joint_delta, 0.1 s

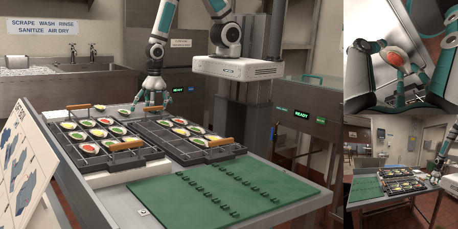R joints 15 26 137 1 16 -100, 392 -89 18, 0 0 -100, 10 100 0, 64, tips 0 -60 147, 111 -36 129, 19 25 147, -17 22 148, -90 -29 145. Torso joints 769. Base. Camera 1187 1079 377, -59 -77 -26, -80 60 3

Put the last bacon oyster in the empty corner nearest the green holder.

R500496501500504499485t500507500i500500500m493495497r508495497l500500500 B500500500
